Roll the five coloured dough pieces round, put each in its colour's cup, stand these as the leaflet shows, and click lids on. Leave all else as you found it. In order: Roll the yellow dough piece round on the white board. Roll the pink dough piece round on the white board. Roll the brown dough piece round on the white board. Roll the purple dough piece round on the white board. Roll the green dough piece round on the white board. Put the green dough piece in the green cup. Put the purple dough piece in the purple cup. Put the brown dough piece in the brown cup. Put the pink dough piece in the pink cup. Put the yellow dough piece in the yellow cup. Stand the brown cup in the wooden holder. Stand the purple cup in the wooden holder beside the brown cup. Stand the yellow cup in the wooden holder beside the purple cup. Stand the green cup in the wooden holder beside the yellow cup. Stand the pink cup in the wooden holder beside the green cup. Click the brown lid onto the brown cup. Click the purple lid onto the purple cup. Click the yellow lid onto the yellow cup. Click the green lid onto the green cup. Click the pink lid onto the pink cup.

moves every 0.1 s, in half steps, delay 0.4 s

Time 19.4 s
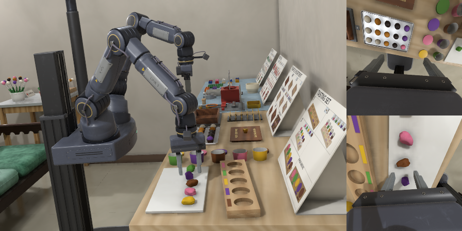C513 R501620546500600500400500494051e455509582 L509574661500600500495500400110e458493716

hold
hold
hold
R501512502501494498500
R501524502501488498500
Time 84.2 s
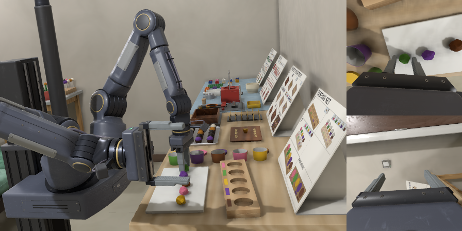C513 R498566440596500471500600500110e377524443 L497626575500600500461501408042e478497602

L499500502
hold
L497502503
hold
hold
hold
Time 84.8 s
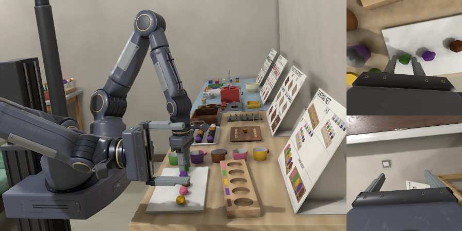C513 R498566440596500471500600500110e377524442 L497627575500600500461500408042e478497602

hold
hold
L499500502500500500497
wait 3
L498498501
hold
L498484501
L498458506
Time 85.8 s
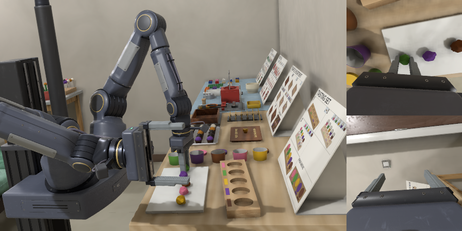C513 R498566440596500471500600500110e377524442 L497627575500600500461500408023e478497602

L493442527
L482446559
L475462584
L474482595
R499498502 L476496587
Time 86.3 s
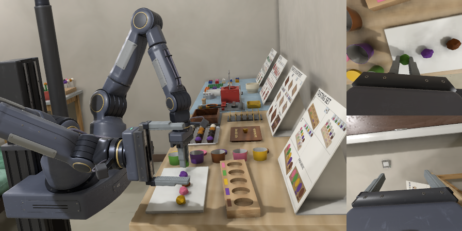C513 R498566440596500471500600500110e377524442 L497619577501600500461500408023e472493609

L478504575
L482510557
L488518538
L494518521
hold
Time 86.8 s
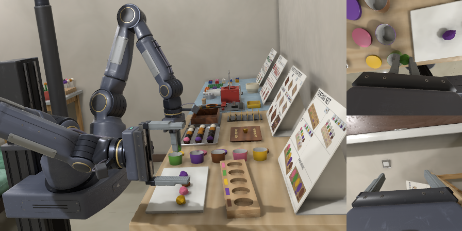C513 R498566440596500471500600500110e377524442 L491615599501600499461500408023e459489625

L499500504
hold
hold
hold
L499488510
